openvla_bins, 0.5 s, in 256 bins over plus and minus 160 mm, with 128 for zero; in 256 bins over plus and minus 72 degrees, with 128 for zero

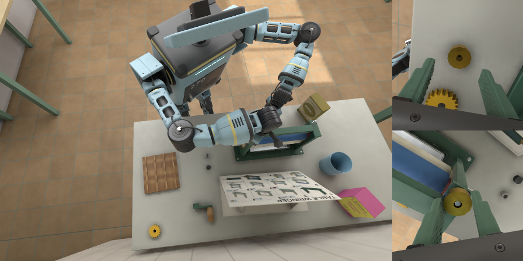R 257 38 865, 1 38 93, -63 72 -28, 34. L 423 -93 1139, 1 38 93, 11 92 -38, 58. Base. Camera 1962, -2 -37 -93

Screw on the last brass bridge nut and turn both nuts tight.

128 128 129 128 128 128 61 131 135 142 129 129 129 134 128 128 128
